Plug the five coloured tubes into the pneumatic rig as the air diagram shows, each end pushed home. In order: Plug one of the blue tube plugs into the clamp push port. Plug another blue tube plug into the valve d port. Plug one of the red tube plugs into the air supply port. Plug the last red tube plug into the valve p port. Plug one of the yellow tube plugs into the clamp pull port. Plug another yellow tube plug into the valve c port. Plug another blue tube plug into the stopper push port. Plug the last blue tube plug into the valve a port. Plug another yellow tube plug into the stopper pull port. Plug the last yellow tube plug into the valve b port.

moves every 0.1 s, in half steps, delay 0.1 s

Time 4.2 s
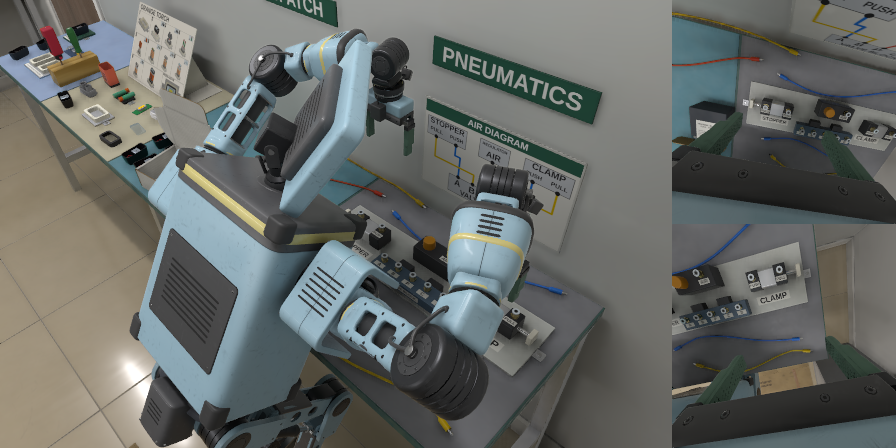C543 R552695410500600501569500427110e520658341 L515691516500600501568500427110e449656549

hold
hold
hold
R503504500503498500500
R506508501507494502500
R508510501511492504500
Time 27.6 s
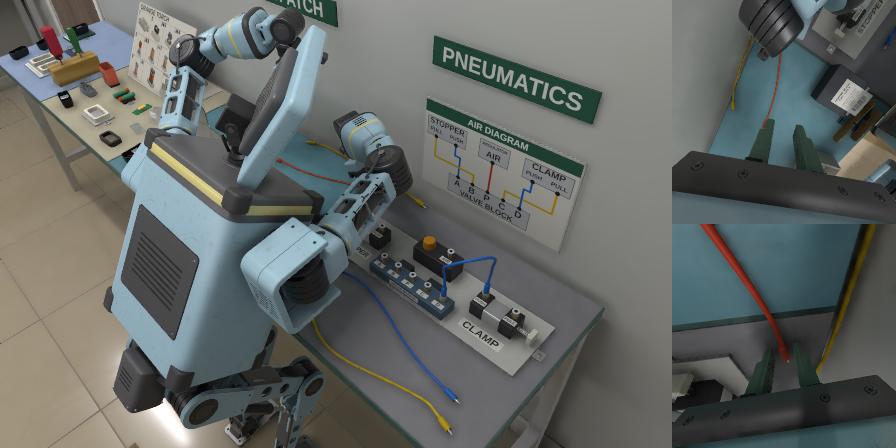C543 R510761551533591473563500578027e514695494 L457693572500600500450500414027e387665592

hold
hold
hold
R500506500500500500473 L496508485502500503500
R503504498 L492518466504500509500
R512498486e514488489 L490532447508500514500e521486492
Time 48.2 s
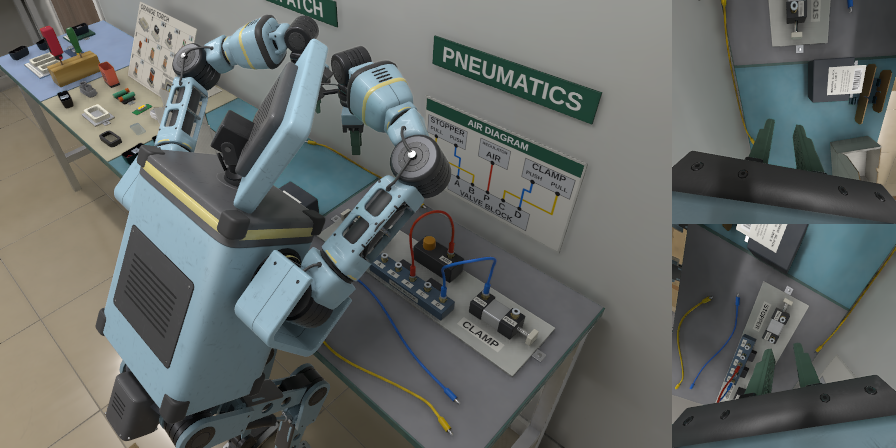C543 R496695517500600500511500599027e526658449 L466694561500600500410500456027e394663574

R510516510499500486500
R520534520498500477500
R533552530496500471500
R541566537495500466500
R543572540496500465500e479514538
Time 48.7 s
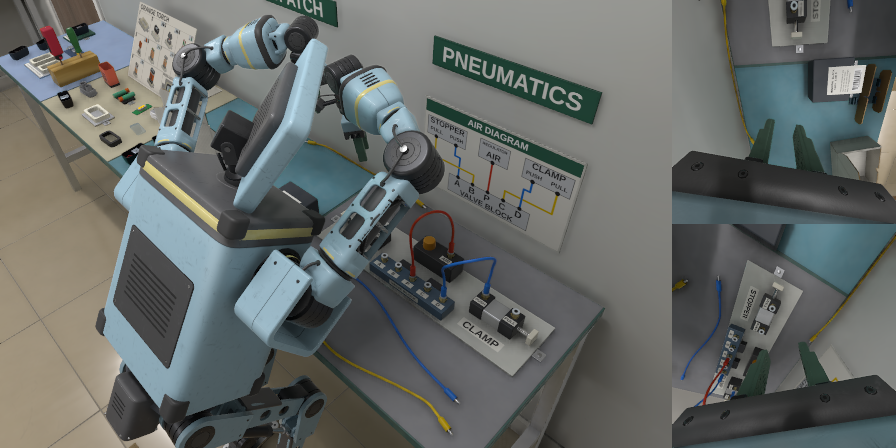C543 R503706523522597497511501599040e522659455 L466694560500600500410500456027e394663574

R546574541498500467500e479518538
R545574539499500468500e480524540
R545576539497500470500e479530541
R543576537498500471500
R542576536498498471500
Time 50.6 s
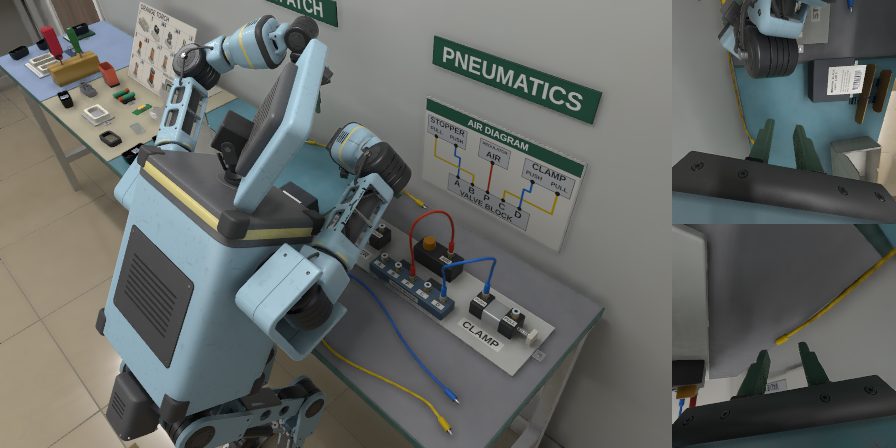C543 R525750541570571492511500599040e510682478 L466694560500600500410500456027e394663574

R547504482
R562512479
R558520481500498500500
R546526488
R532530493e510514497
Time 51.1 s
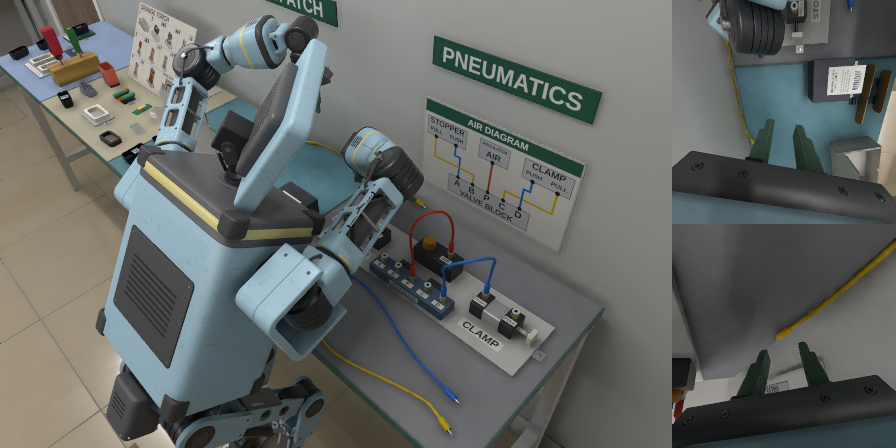C543 R538753537570571493510500599040e518683473 L466694560500600500410500456027e394663574

R519528498e502514503
R507524500e501512502
R500516500
R499508498
R495502496500504500500
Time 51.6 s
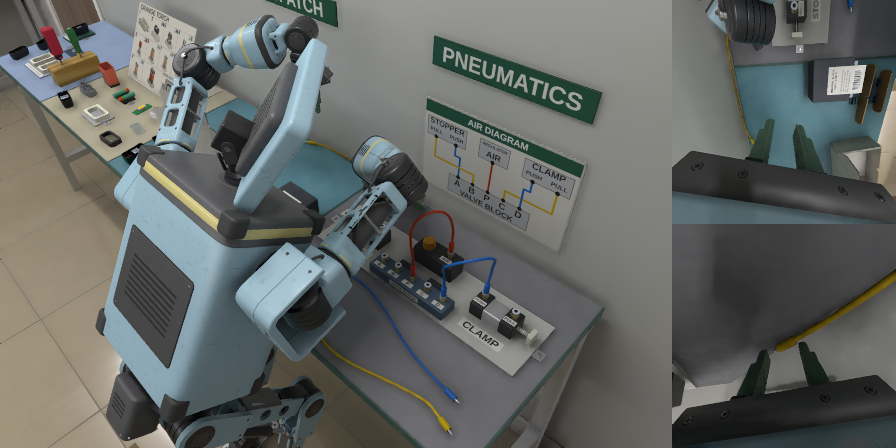C543 R541760536570571493510500599040e518686473 L466694560500600500410500456027e394663574

R488500491500508500495
R479500486500518500500
R473504480500530500496
R472508479498536501500
R471512474497538502496
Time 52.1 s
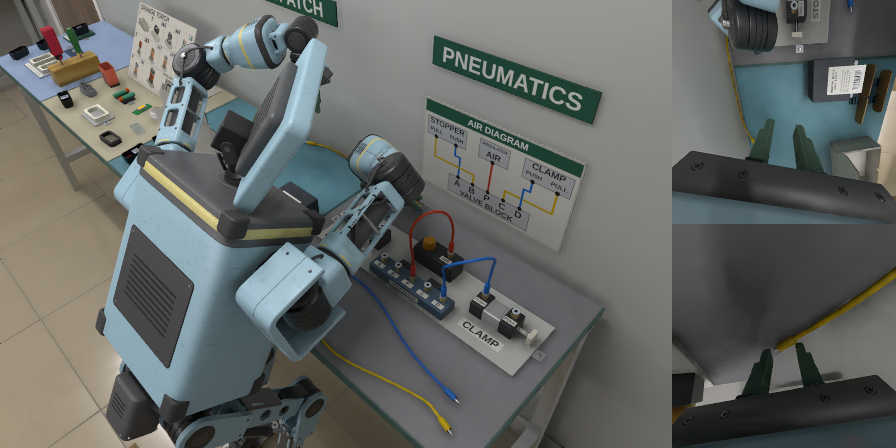C543 R537758534569570482527498596032e515688476 L466694560500600500410501456027e394663574

R471514474498540504500
R471518474498540504494e476522521
R475520476496540505500e479530518
R479522478496538505500e484536515
R483522480496532505500e487534512
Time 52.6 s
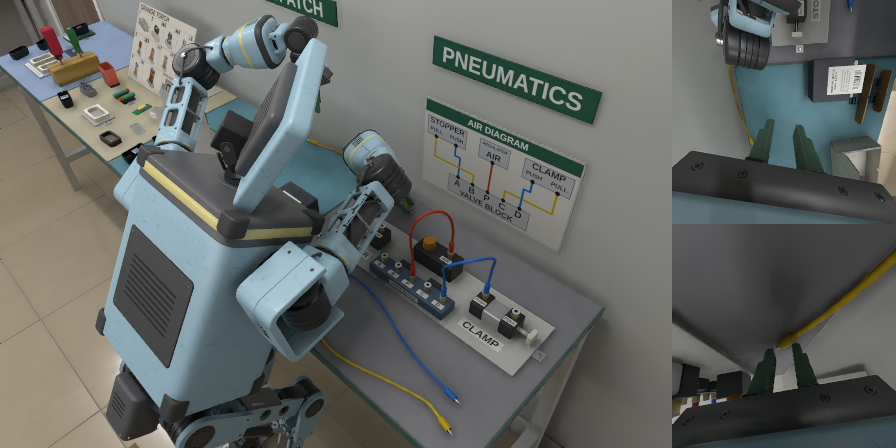C543 R531758530559570460559497581023e509693481 L466694561500600500410500455027e395663574

R490514487497522502500e487522510
R491510492497512502500
hold
R496510495498502504500
R496510495
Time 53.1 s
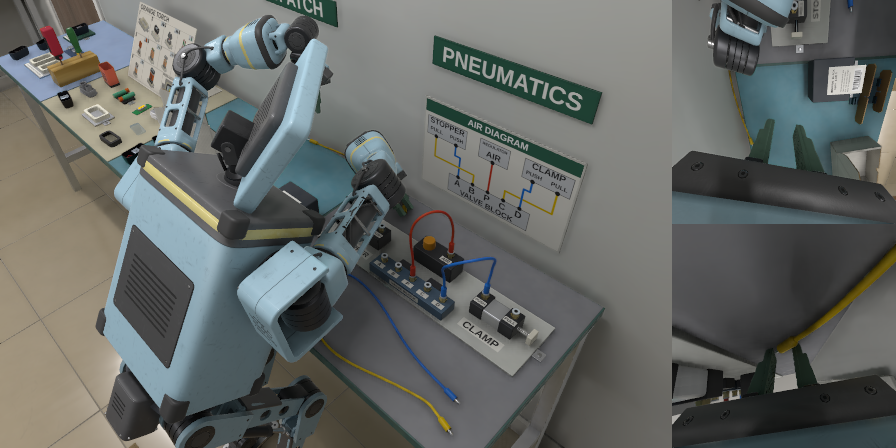C543 R529760528552570452569498572023e508696482 L466694560500600500410500456027e395663574

hold
hold
R495506496498500504486
R495504496
R495504496
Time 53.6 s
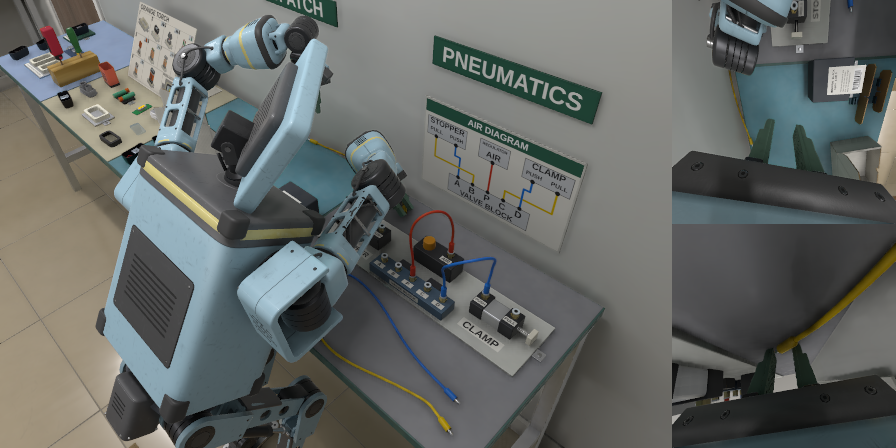C543 R529760528552570451570499572016e508696482 L466694560500600500410500456027e395663574

hold
hold
R496494498500500503494
R495478496
R494454495
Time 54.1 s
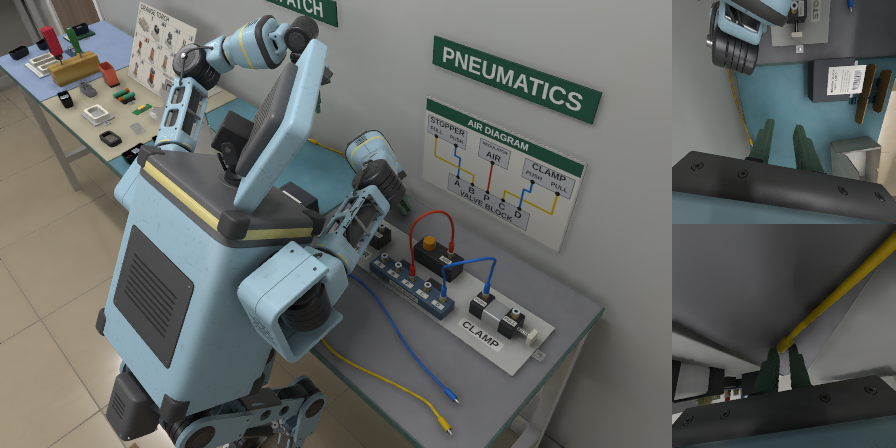C543 R529759527551571451570500572014e508694482 L466694560500600500410500456027e394663574

R487438492
R477426490
R471420484e502440486
R467428480e500438483
R469448476e494440485
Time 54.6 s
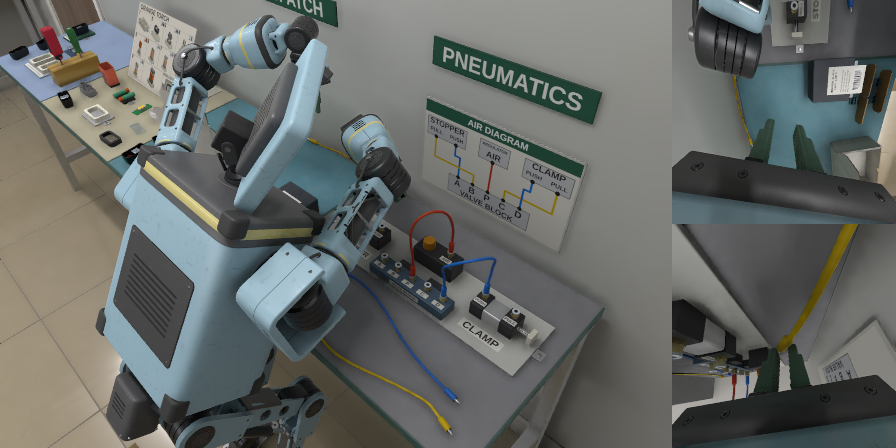C543 R523741524551571451569500572013e510680478 L466694560500600500410500456027e394663574

R486490481e497470492
R502530489
R517562500500500500500
R525576506
R524578509
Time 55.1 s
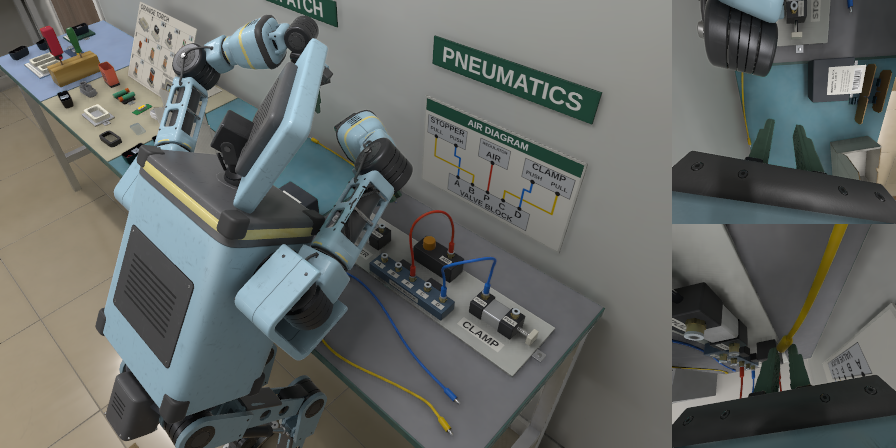C543 R522743521550571451570500572013e511680477 L466694560500600500410500456027e394663574

R518568507
R511550504
R505532504
R501516502
R500508500
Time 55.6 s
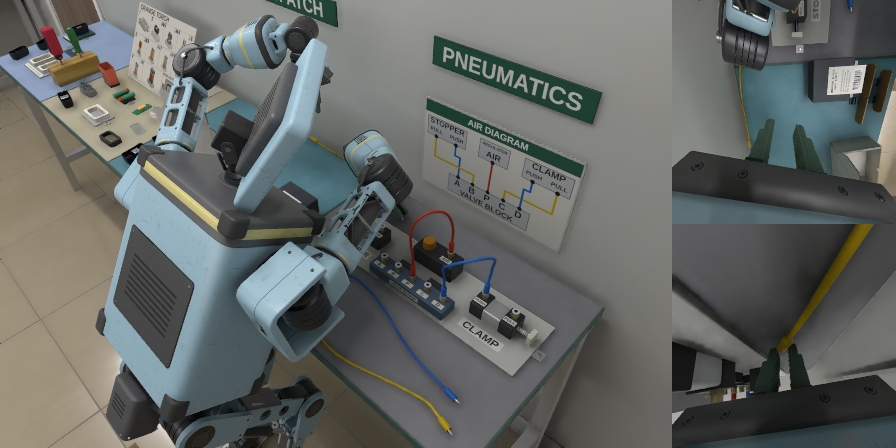C543 R526759523551571451570500572013e511691480 L466694560500600500410500456027e394663574

R500504500
hold
hold
R500500500500500500517
R498498501500502500500
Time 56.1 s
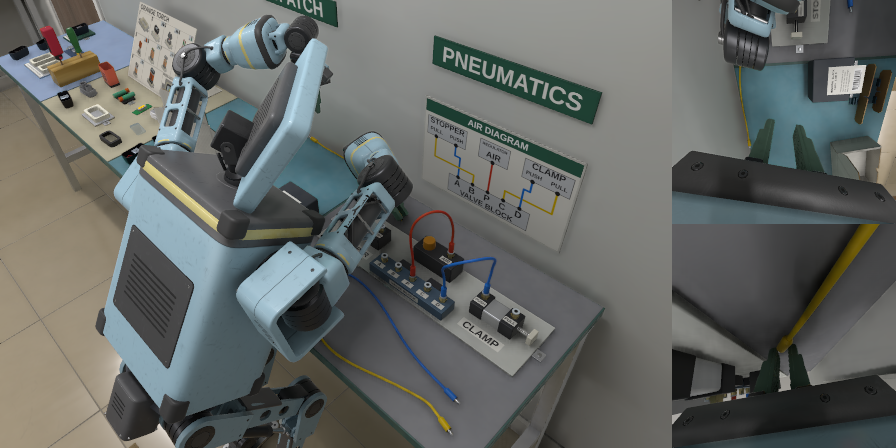C543 R526760523551571451570500572022e511691479 L466694560500600500410500456027e394663574

R495494504500514500500
R492496506500524500500
R495498504498520501500
R498500501
hold
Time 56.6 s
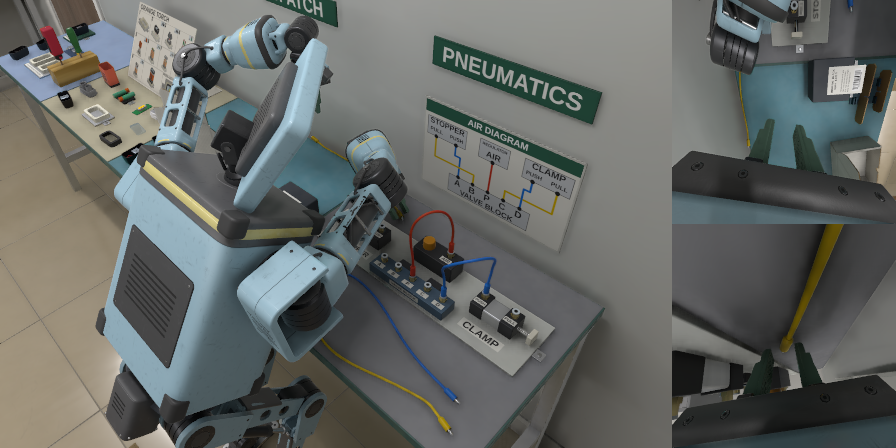C543 R525759524544571444578501562030e508695482 L466694561500600500410500456027e394663574

hold
hold
hold
hold
R501502504507512502500
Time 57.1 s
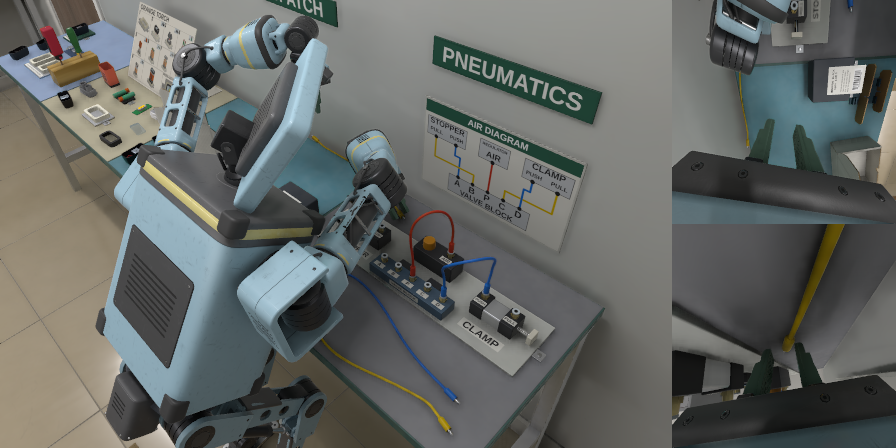C543 R525759523544571444578501562030e508695482 L466694560500600500410500456027e394663574

R500504510512524506500
R500506513513530508500
R500506513513528508500
R499506508508518504500
R500506503
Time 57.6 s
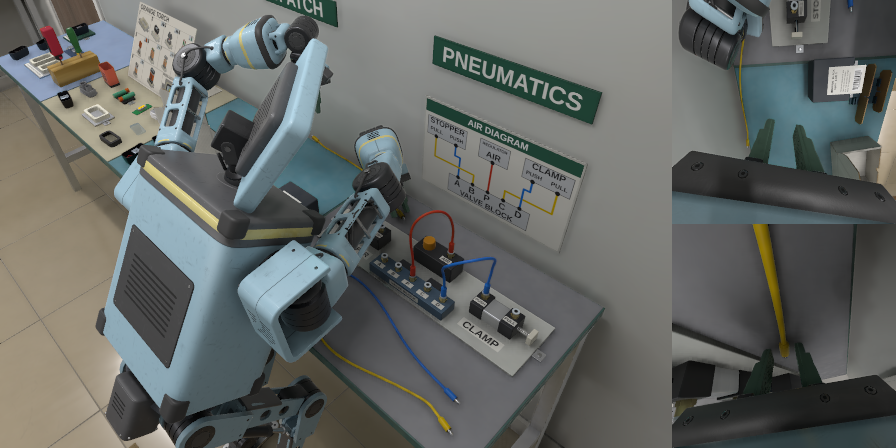C543 R525760526527578444590500543030e508699482 L466694560500600500410500456027e394663574

hold
hold
hold
R500500500500500500470
hold
hold
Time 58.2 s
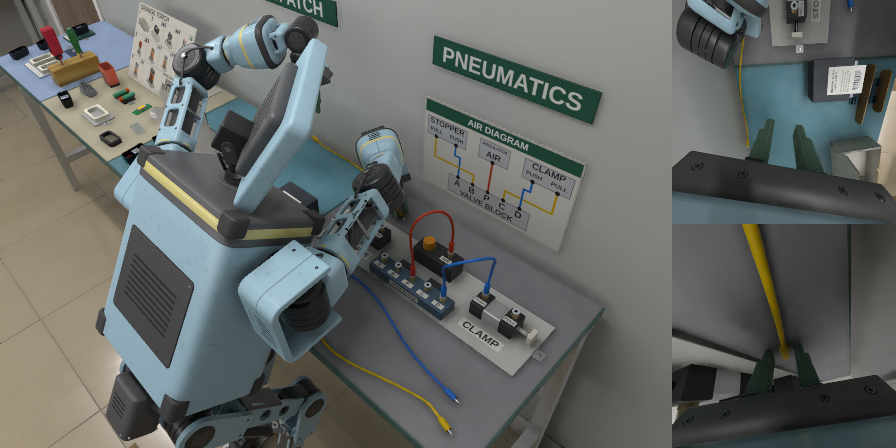C543 R525761526527578444590499543014e508699482 L466694560500600500410500456027e394663574

hold
R500492500
R497478500503498500500
R493460498504496502500
R488444494505494504500e520442480
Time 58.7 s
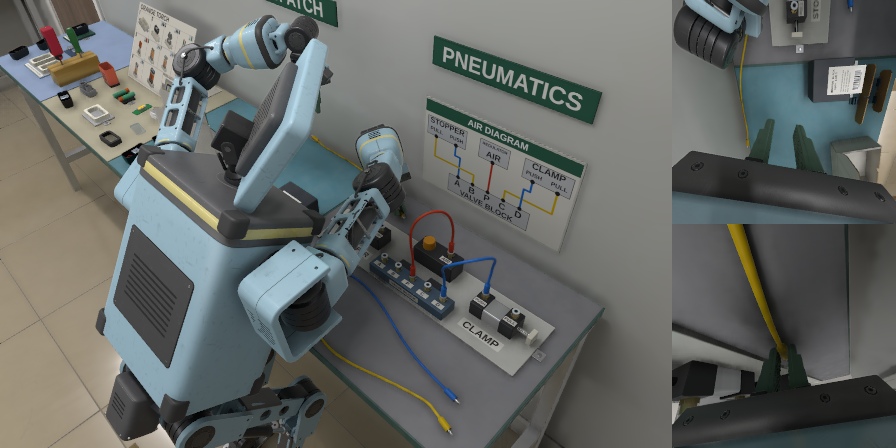C543 R524758526528579445590499544011e510695481 L466694561500600500410500456027e394663574

R483436490508492504500e525434474
R480434487509490506500e528434467
R480434483510488507500e523424460
R476442475512486509500e523426458
R474444469512484509500
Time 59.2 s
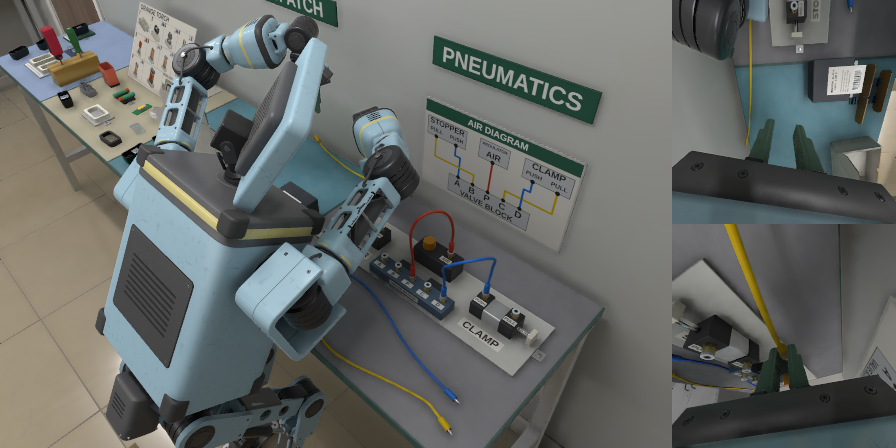C543 R520742523528584454586499551011e515680474 L466694560500600500410500456027e394663574

R473448465513484510500
R473456460513484510500
R474460452513484510500
R476466445510486510500
R480472440509488508500
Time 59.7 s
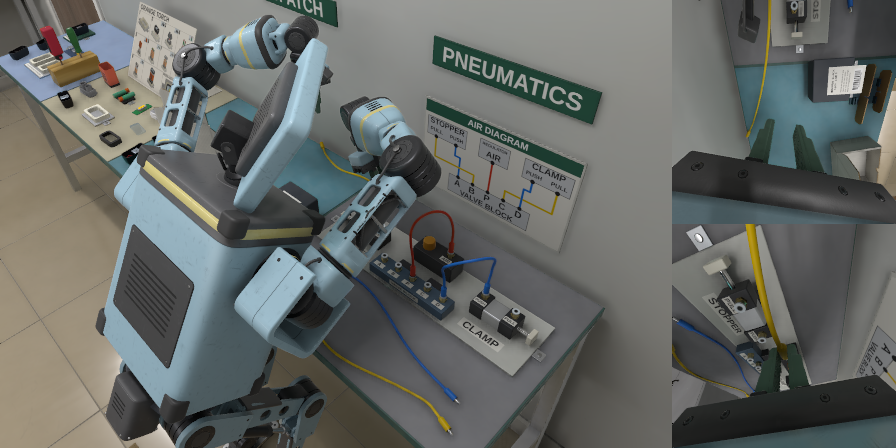C543 R512728512527592470576499565011e526664455 L466694560500600500410500456027e394663574

R485482436506492508500
R492488433
R500494430
R507498430500500500500
R515504431
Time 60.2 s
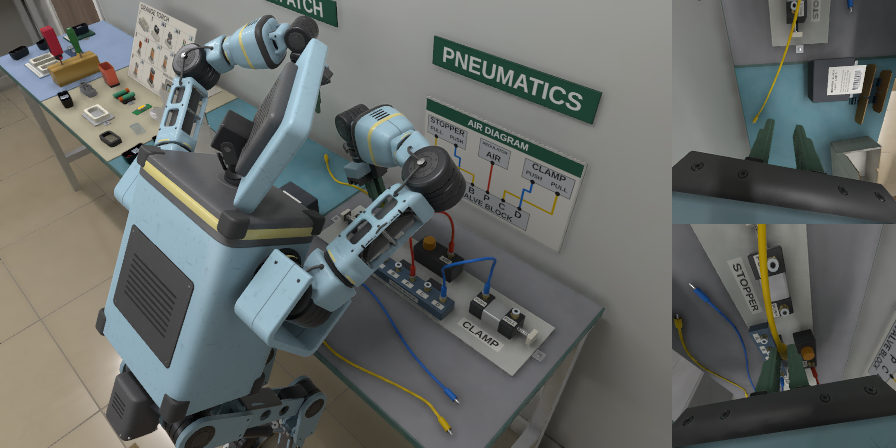C543 R509724494524594475573499569011e534661439 L466694560500600500410500456027e394663574

R524510432e525502436
R529512436
R534514439
R533514448
R528512461
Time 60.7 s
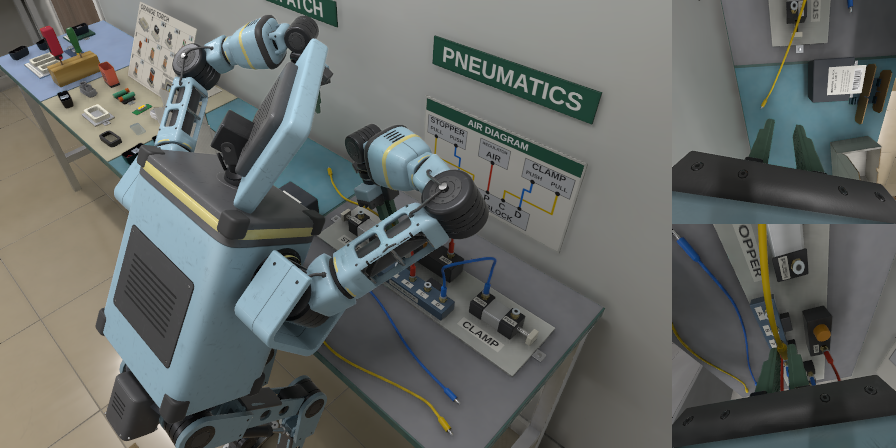C543 R516727476524594476573499569011e541664422 L466694560500600500410501456027e394663574

R519508476
hold
R502500499
hold
hold
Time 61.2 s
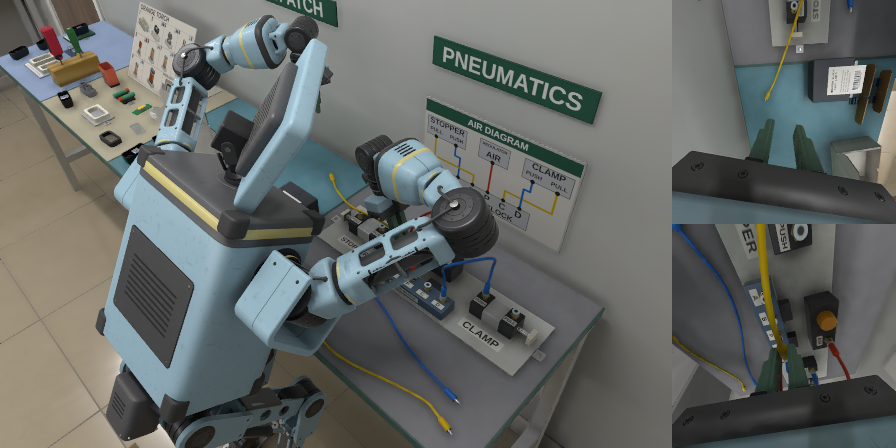C543 R520728472524594475573499569011e542666418 L466694560500600500410500456027e394663574

R500500500
L502504499504502502500
L503512500509504506500
L508530501516506508500
L516554501523510510500
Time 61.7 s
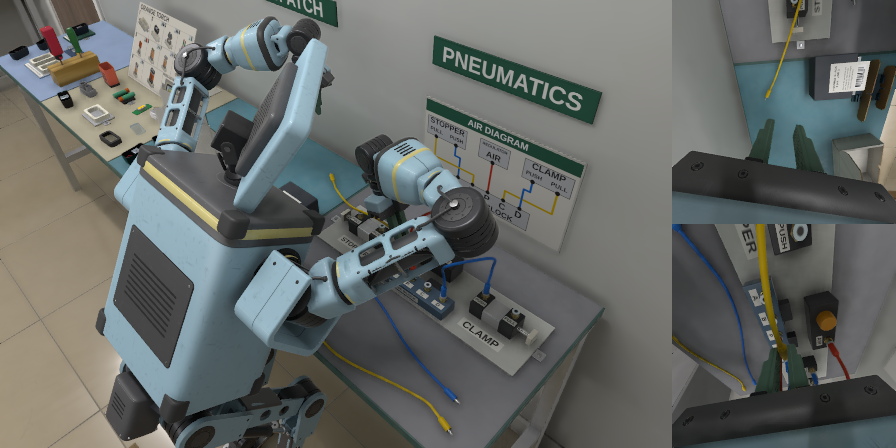C543 R520728472524594475573499569011e542666418 L467697561497600507409500458027e397663573

L520576500530512513500
L523586500531512512500e542510493
L524592502528512511500e546510491
L522592503528512511500
L522594503529512508500
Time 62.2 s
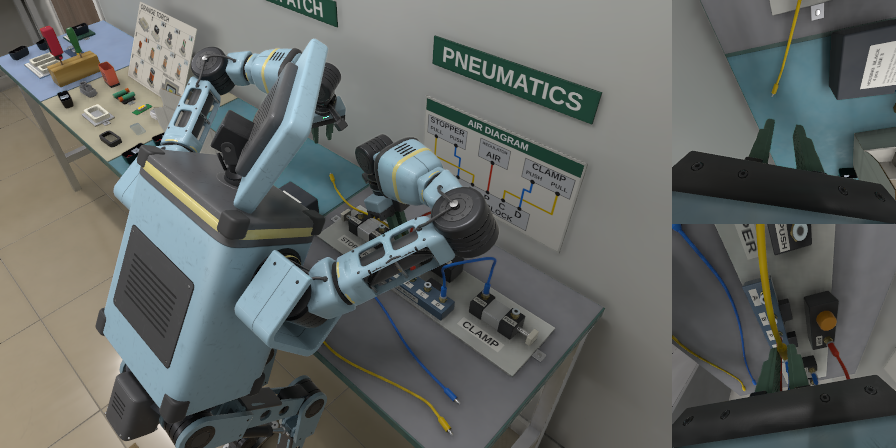C543 R520728472524594475573499569011e542665418 L473720561488593534405500468027e409667571

L521594504528512507500
L516594505526510508500
L515594506525510506500e552532486
L512586506522510506500
L506564508515506504500
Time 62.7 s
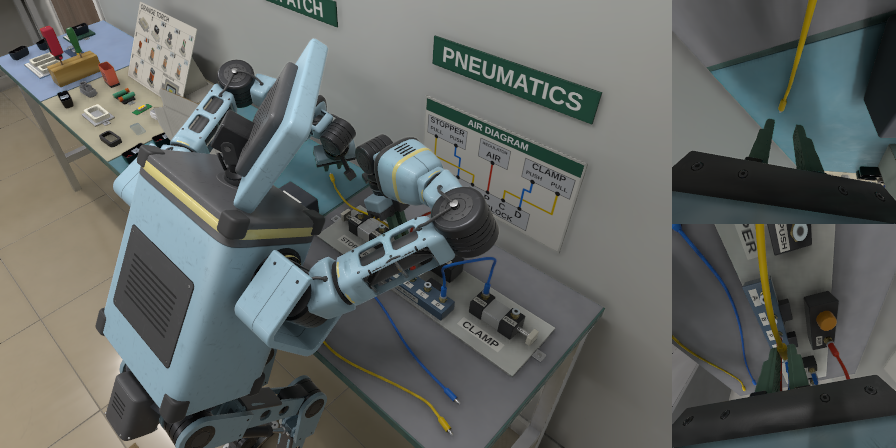C543 R520728472524594475573499569011e542666418 L478745563487581557403500478027e423676568

L502540506508504501500
L500516503
hold
hold
L494506525
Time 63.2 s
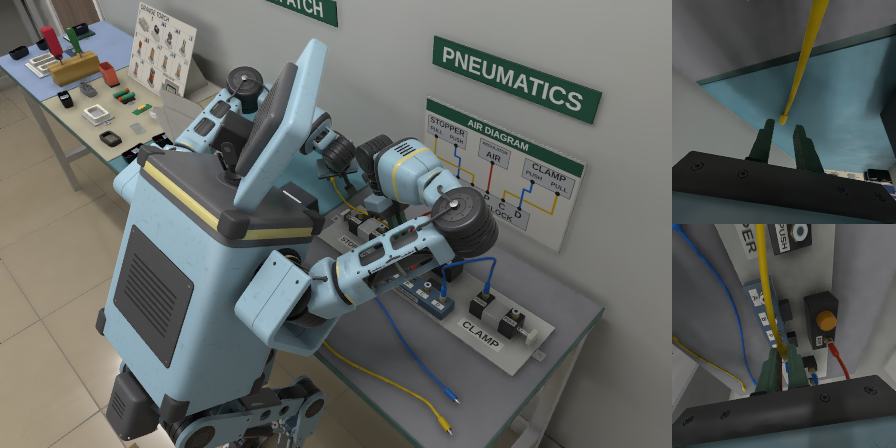C543 R520728472524594475573499569011e542665418 L478750563487579560402500479027e424679568

L488514547
L488524547
L492530533
L496530518
L500524507
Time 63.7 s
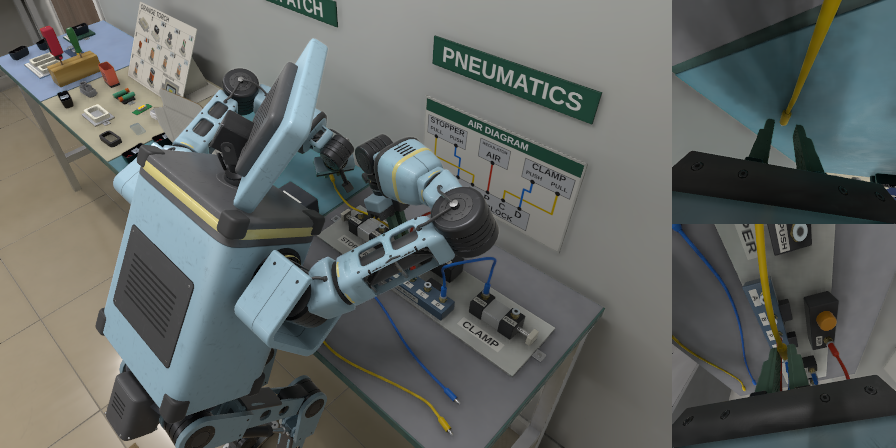C543 R520728472524594475573499569011e542666418 L476756573487579560402500479027e420683572

L501518502
L500512500
hold
hold
hold
L500500500500500500473
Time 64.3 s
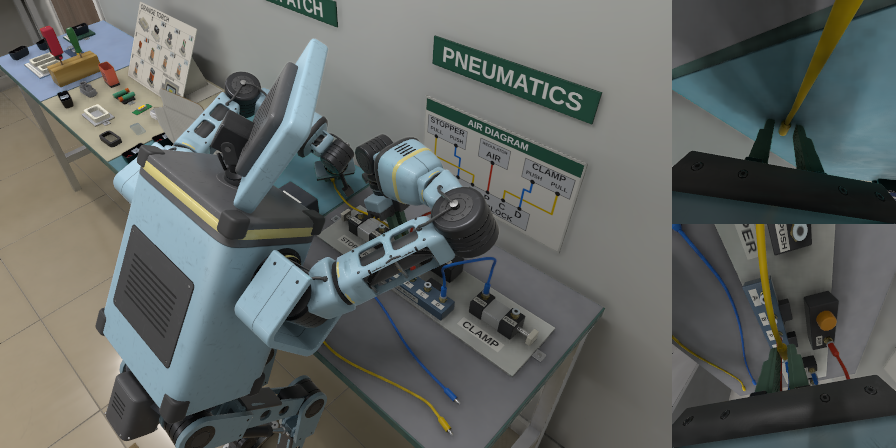C543 R520728472524594475573499569011e542666418 L476759573487579560402500479027e421684572

hold
hold
hold
R499498498 L500490500e502490496
R495492496 L500472500e495476496
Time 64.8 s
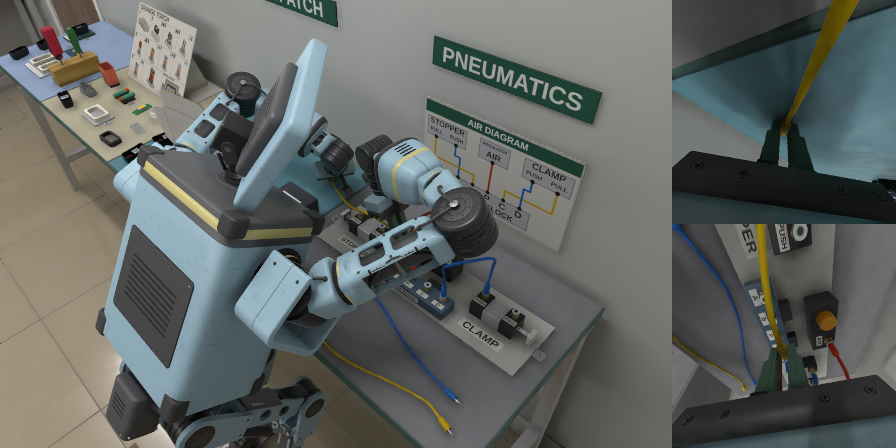C543 R520728472524594475573499569011e542666418 L476759573487579560402500479011e421683572

R487488492 L501448494
R476488488e492484499 L502426489
R472490486e492484499 L504416479
R470492483e493488500 L507416470
R470496483e494490499 L510422457
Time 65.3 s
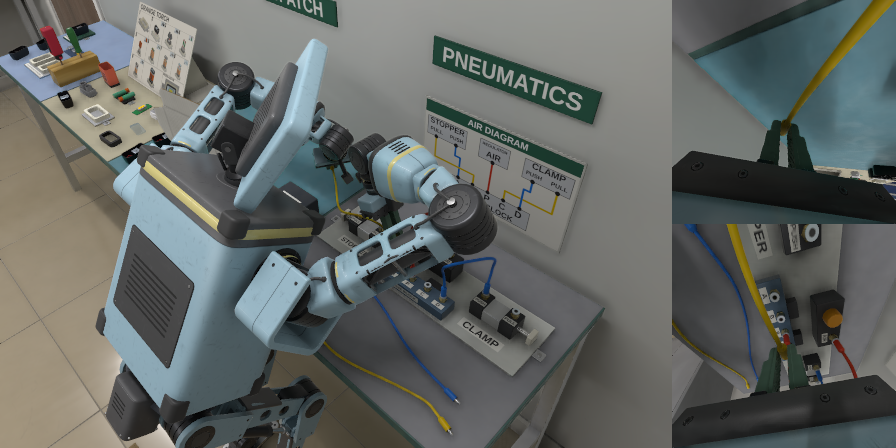C543 R515726469524594475573499569011e540662417 L476742570488579560402500479011e419673569

R470496483 L511428449
R473496488 L510440450
R478496491e501502504 L509456458
R488498494e502506503 L505474474
R495500496e503504500 L502490489
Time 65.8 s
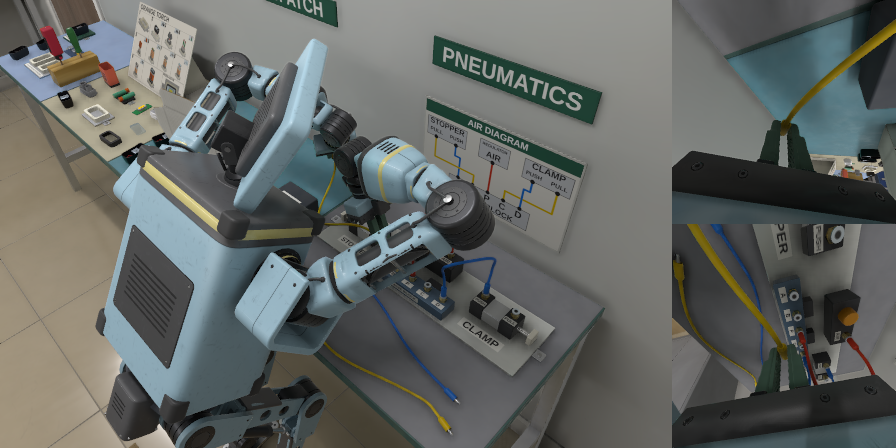C543 R508725465524594475573499569011e540661418 L479726558487579560402500479011e422666564

hold
L500500500
hold
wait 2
B499499500
B495496500
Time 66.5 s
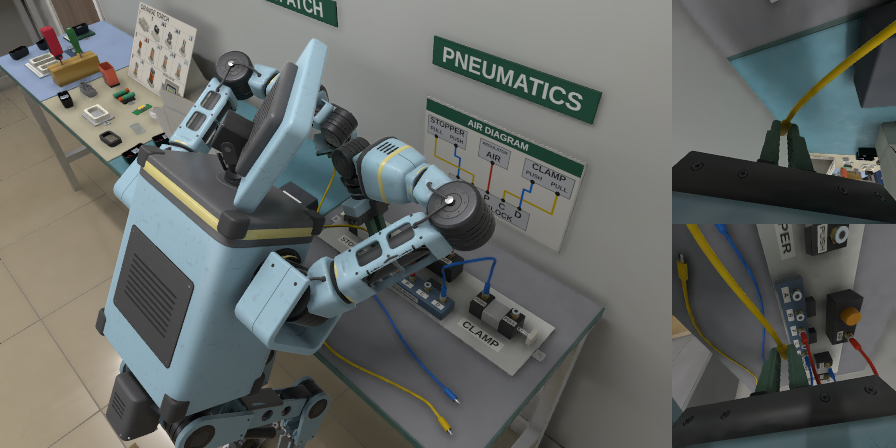C543 R507725465524594475573500569011e540662418 L479725557487579560402500479011e422665563

B487490500
B478483500
B470477500
B463472499
B459468499
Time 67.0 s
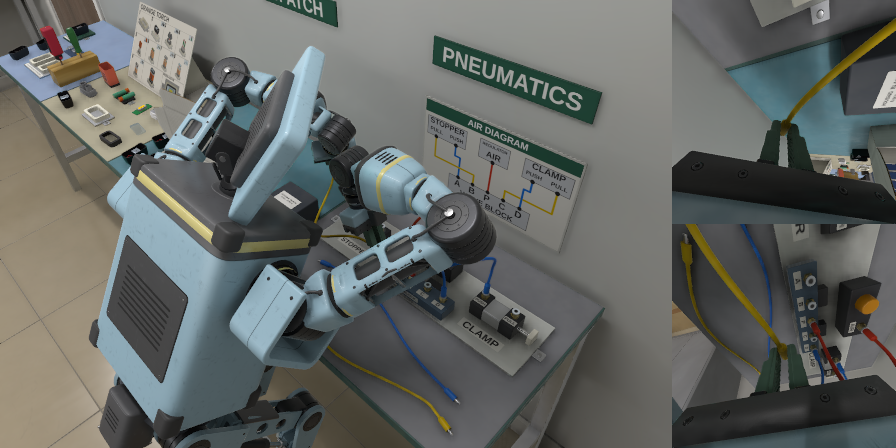C543 R505725452524594475573500568011e537661402 L477725544487579560402500479011e420665548

B456466500
B455465500
B455466500
B458468499
B462471499
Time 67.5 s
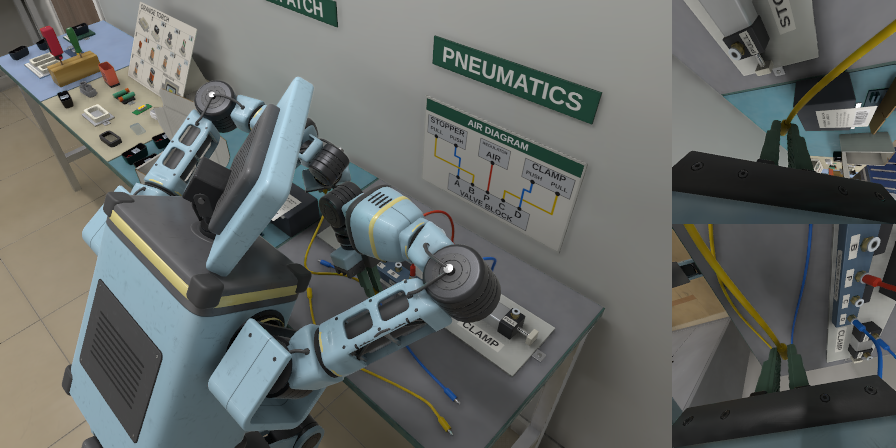C543 R501725425524594475573500568011e533661378 L473725517487579560402500480011e416665524

B467474500
B473479500
L500502503 B481485500
B490492500
hold
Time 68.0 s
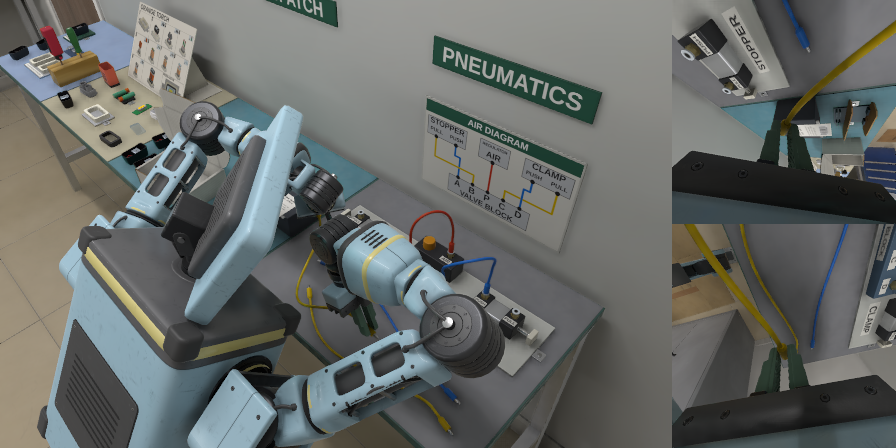C543 R498725403524594475573499568011e530662357 L469725496488579560402500480011e413665503

hold
hold
hold
hold
hold
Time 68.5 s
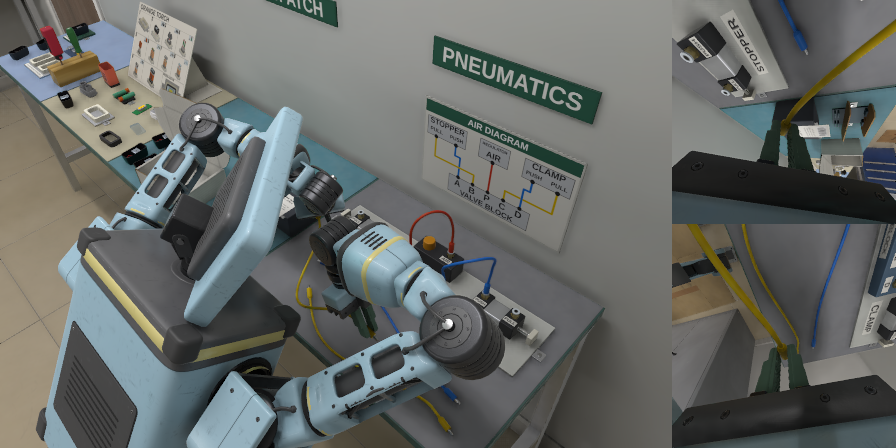C543 R498725403524594475573500568011e530661356 L469725496487579560402500480011e413665502

hold
R500500507502502503500 L504484492494494499500
R504500515508502507500 L510466483488488497500
R513500520513502510500 L519454476482482493500
R524500522515504514500 L527452470478476494500
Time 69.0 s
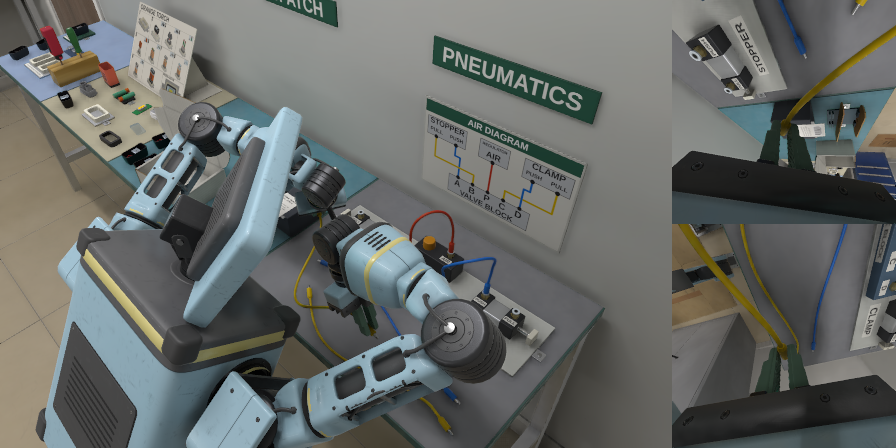C543 R499725406519596480574499567011e531663354 L471719492485584552404500472011e413664501

R533500520516504515500 L532456466477472492500
R537500519516504515500 L535464466476472491500
R543498520515504514500 L536470468476474488500e518496484
R546498518515504514500 L537476469478474487500e514496485
R548500517517504512500 L538480471479474486500
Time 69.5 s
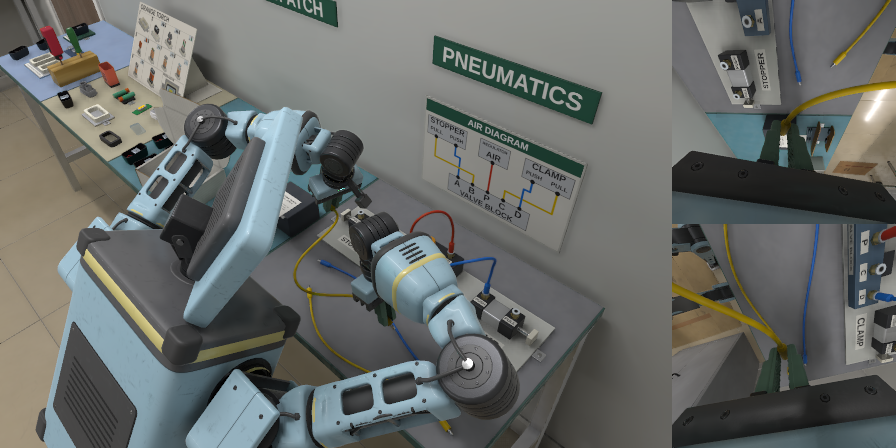C543 R509724412505600494576500564011e535671344 L481710483483594528414500449011e419663496

R551502514517506512500 L540482470478474484500
R554500515518506514500e503522465 L543484470478472484500
R555500513518504514500 L541490471480472483500
R555500513517504512500 L543492470481474482500
R555502513517504512500 L541494471481474482500
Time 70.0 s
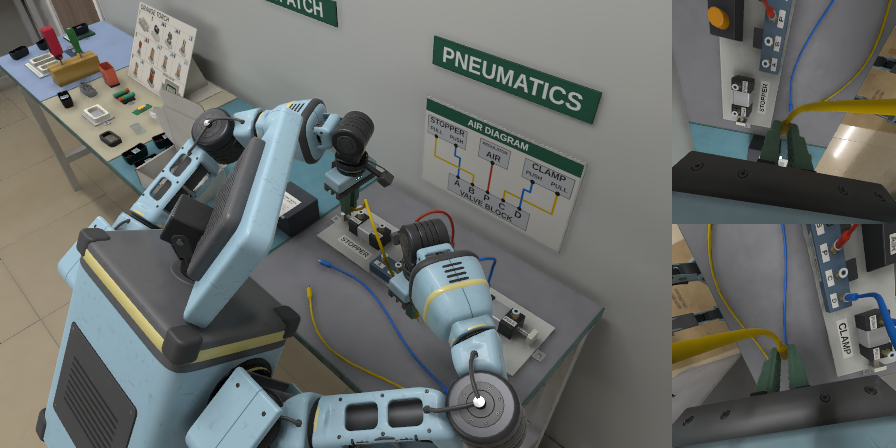C543 R524724416493599510579500561011e536678334 L492706475494600506430500429011e423665494

R555502513517504512500 L542496473483474480500
R555500513518504514500 L544498472484474479500e500504500
R557502512517504512500 L544500472484474479500e500502500
R557502512517504512500 L542502473486472478500
R555502513518504511500 L544506475486474475500
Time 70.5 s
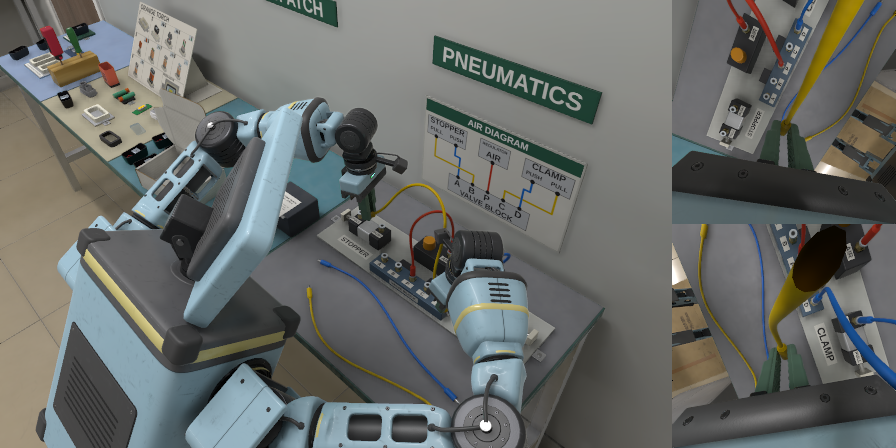C543 R539724419482595526581500558011e537684330 L503706468513599492449500414011e424667494

R555504513518504511500 L544508475486474475500
R557504512517504512500e503514500 L542510476489474476500
R557504512518504514500e502510503 L542512476492474476500
R554506512518504511500 L542516476492474476500
R554506512518506511500 L542520476491474474500
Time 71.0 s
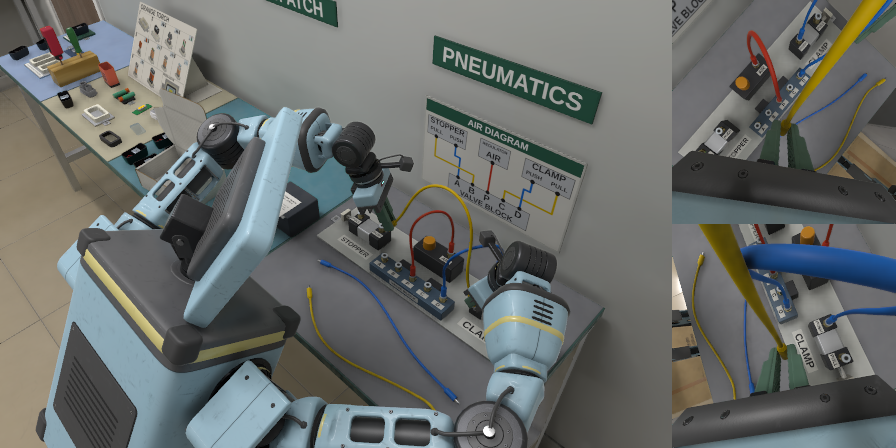C543 R554726422472586542584500555011e538689330 L515709461538592489472500404011e424670495

R554506512518506511500 L542522479492474473500e500498500
R552508513518504511500 L540526480495474474500e505494494
R548510511518504511500 L539530478498474474500
R548512511518504511500 L538536481498472474500
R546512511520504510500 L537542482500472473500
